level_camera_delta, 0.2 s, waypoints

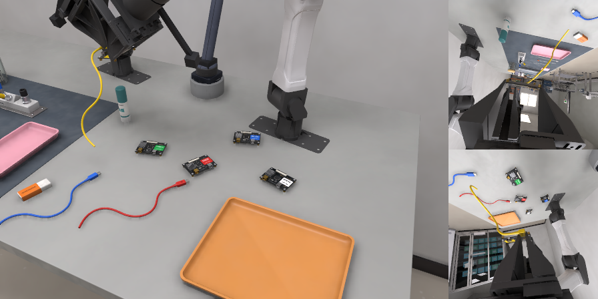R -246 284 737, 65 69 -31, 45 -2 89, 10. L -192 281 688, -71 60 37, -45 1 -89, 64. Camera 531, 0 61 80, 100 0 0

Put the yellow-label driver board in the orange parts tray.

R500501499500501500490 L500500500500500500490
